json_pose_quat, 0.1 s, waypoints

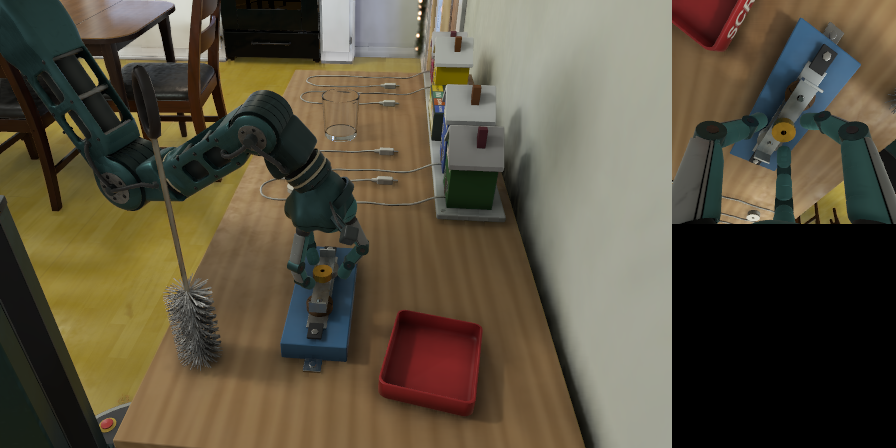R 469 -249 71, 0 0 -100, -95 30 0, 45, tips 0 -31 153, 27 15 152, -27 16 152. Base. Camera 359 -867 584, 17 81 -57, 98 -22 -1
{"arm": {"position": [0.469, -0.249, 0.071], "rotation": [0.000, -0.591, 0.807, 0.002], "gripper": 0.045, "thumb": [0.000, -0.031, 0.153], "index": [0.027, 0.015, 0.152], "middle": [-0.027, 0.016, 0.152]}, "base": [0.000, 0.000, 0.000]}

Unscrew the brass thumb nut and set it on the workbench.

{"arm": {"position": [0.470, -0.248, 0.072], "gripper": 0.043, "thumb": [0.000, -0.028, 0.153], "index": [0.025, 0.014, 0.152], "middle": [-0.025, 0.015, 0.152]}}
